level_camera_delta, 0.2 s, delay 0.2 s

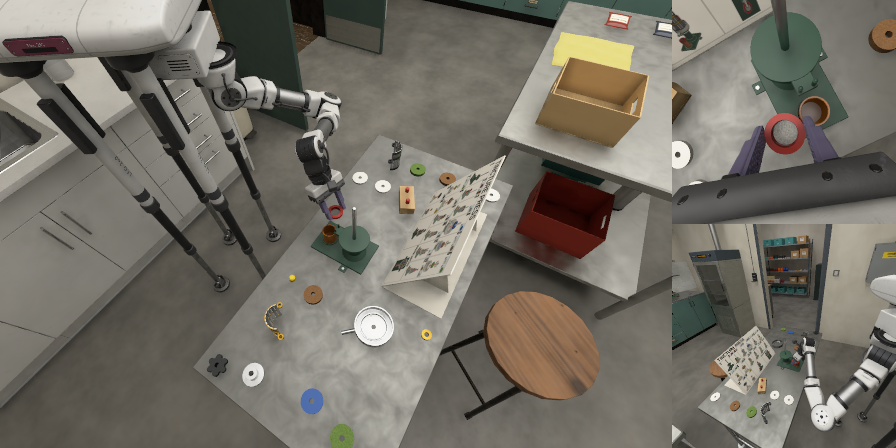R -41 825 587, 29 91 -31, -74 0 -68, 49. Base. Camera 928, -4 84 54, 100 5 0

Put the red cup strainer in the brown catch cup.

R471506467500500500491
